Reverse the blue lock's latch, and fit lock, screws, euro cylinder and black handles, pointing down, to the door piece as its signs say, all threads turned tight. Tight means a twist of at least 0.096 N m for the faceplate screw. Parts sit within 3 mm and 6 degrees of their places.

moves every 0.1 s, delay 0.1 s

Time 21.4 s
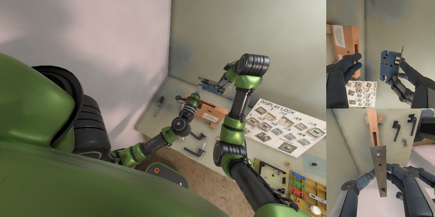C562 R569638360478597511454499411007t500488644i512512646m488513647e561638270 L542646352542547578522412542086t500552645i512449646m488449647e440654263

R503498496
hold
hold
hold
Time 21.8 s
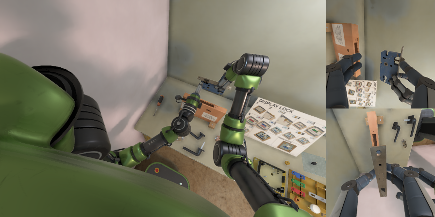C561 R567638361477597511454499411007t500488644i512512646m488513647e557638274 L540645354541547578522412542086t500552645i512449647m488449647e437654266

hold
hold
hold
hold
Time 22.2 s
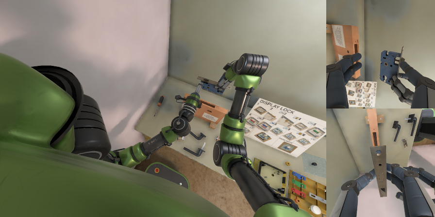C561 R567638361478597511454499411007t500488644i512512646m488513647e559638272 L541646353541547578522412542086t500552645i512449646m488449647e439654265

R500500498 L500501498
R499505499e501506501 L499506499e501507500
R499512499e501513502 L499513500e501514500
R499520499e501521501 L499521499e501522500
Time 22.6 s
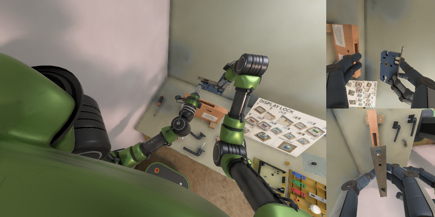C561 R567638361477597511454499411007t500488644i512512646m488513647e558638273 L541646353541547578522412542086t500552645i512449646m488449647e438655265

R500527499e500526500 L500528499e501526500
R500530499t500525487e500529499 L500532498e500528500
R500531498e500529499 L500533498e500529500
R500529498e500529500 L500531498e500529500
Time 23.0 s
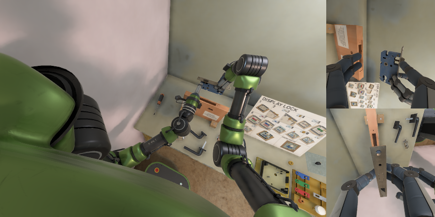C561 R567639361477597511454499411007t500488644i512512646m488512646e558639272 L541647353541547578522412542086t500552645i512449647m488449647e438655265

R500528498e500528500 L499529499e501529500
R500527499e501528501 L499528499e501529500
R500526499e501528501 L499527499e501529500
R500526499e501528502 L500527499e501529501
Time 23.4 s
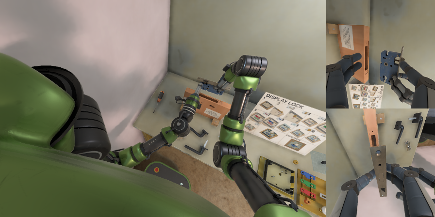C561 R567640361477597511454499411007t500488644i512512646m488512646e558639272 L541647353541547578522412542086t500552645i512449647m488449647e438655265

R500526499e500528501 L500528499e501529501
R499526498e500527501 L500527499e502529501
R499526498e500527501 L500527498e501528500
R499525498e500527501 L500526498e501528500
